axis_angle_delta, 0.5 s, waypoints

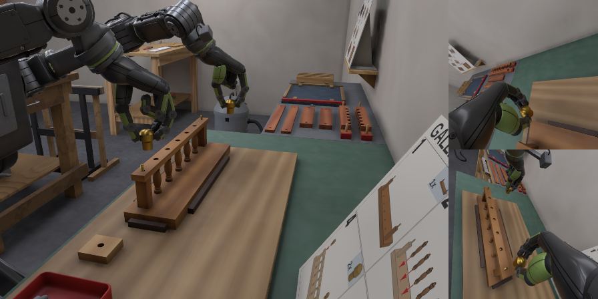R 540 -159 1044, 1 0 -100, 78 63 1, 19, tips 15 29 124, 24 63 125, 6 64 126, -10 43 56, -22 42 51. L 645 144 1030, 2 0 -100, -87 -50 -2, 19, tips 15 -31 124, 23 -65 125, 6 -65 125, -10 -43 56, -22 -42 51. Base. Camera 763 -737 1243, -14 92 -36, 99 15 0

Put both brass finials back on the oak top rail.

right position: -1.2 -0.1 -0.5; rotation: 0.12 0.44 0.89 1.5; gripper: 0.5; thumb: 0.1 1.6 -0.5; index: -0.1 -0.7 -0.2; middle: 0.0 -0.9 -0.4; ring: 0.0 0.0 0.0; little: 0.0 0.0 0.0
left position: -6.6 2.8 1.5; rotation: -0.01 0.03 1.00 19.6; gripper: 0.4; thumb: 0.1 -2.0 -0.7; index: -0.1 1.0 -0.3; middle: 0.0 1.1 -0.5; ring: 0.0 0.0 0.0; little: 0.1 0.1 0.0
base: 0.0 0.0 0.0
